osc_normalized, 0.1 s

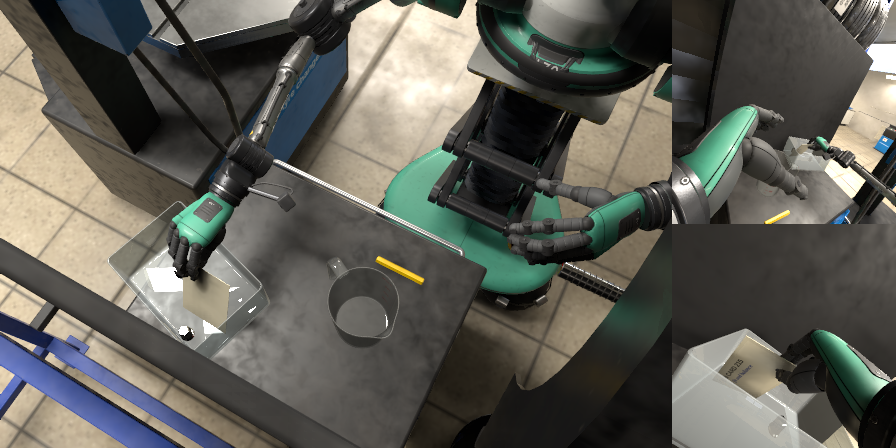R 678 -387 864, 61 -5 -79, 79 -9 61, 0, tips 15 45 123, 22 54 125, 6 56 126, -12 44 119, -27 51 109. L 419 67 1096, 8 -92 -39, -93 7 -36, 96, tips 15 12 123, 21 -106 124, 4 -106 125, -13 -107 122, -28 -104 102. Camera 831 8 1826, -33 -21 -92, -48 88 -3

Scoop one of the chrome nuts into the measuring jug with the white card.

[0.004, 0.000, -0.004, 0.001, -0.009, 0.003, 1.00, 0.000, -0.009, 0.010, -0.001, 0.005, 0.007, 0.000, 0.000, 0.000, 0.000, 0.000, 0.000, 0.000, 0.000, 0.000, -0.001, 0.000, 0.000, 0.000, 0.000, 0.000, -1.00, 0.000, 0.000, 0.000, 0.000, 0.000, 0.000, 0.000, 0.000, 0.000, 0.000, 0.000, 0.000, 0.000, 0.000, 0.000]
